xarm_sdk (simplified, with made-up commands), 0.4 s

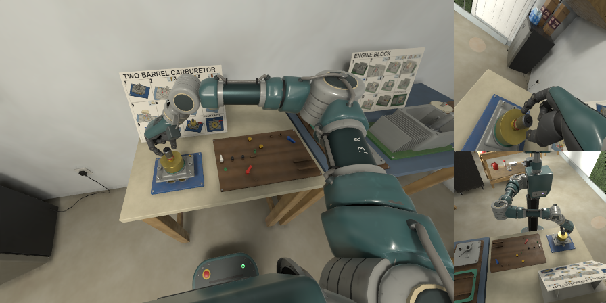R 473 129 152, 2 1 -100, 17 99 1, 10, tips 2 29 125, 30 63 126, 6 45 70, -10 42 62, -22 41 56. Base. Head -10 52. Camera 128 -15 546, 60 -11 -79, -17 -98 0
arm.set_servo_cartesian([472.8, 128.9, 152.0, 179.3, 0.8, 170.2])
arm.set_gripper_position(91)
arm.move_thumb(1.5, 28.6, 124.6)
arm.move_index(29.5, 63.3, 125.8)
arm.move_middle(6.5, 44.5, 69.6)
arm.move_ring(-9.8, 41.6, 61.9)
arm.move_little(-21.7, 40.7, 55.8)
base.move(0.0, 0.0, 0.0)
head.move(-10.0, 52.0)

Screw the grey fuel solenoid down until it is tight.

arm.set_gripper_position(0)
arm.move_thumb(15.2, 47.6, 121.5)
arm.move_index(21.7, 43.0, 119.6)
arm.move_middle(6.5, 44.5, 68.7)
arm.move_ring(-9.9, 41.5, 61.6)
arm.move_little(-21.5, 40.7, 55.8)
base.move(0.0, -0.1, 0.0)
